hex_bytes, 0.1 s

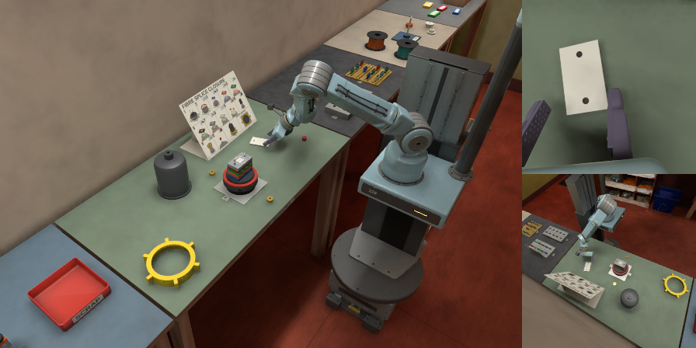R 42 1007 1411, -68 71 19, 27 0 96, 64. Camera 1040, 0 66 75, 100 0 0

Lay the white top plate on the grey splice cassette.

7DD7EC8268008008001BC
